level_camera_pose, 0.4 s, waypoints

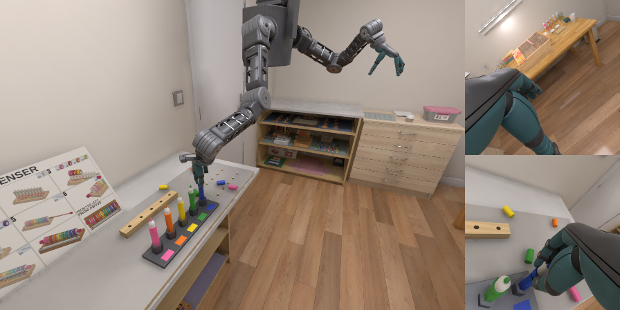R -130 442 682, 1 100 -2, -37 2 93, 13, tips 14 33 124, 24 61 125, 6 60 125, -10 43 55. L 755 93 1118, 0 100 0, -81 0 59, 96, tips 15 12 123, 21 -106 124, 4 -106 125, -13 -107 122. Base. Camera 570, -1 43 90, 100 1 0
R468611421501600498463502593013t500500500i500500500m500500500r500500500 L689523529500600500419500559096t500500500i500500500m500500500r500500500 B500500500

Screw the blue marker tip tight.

R468611421501600499546500589000t503515495i499492498m500493497r500499500
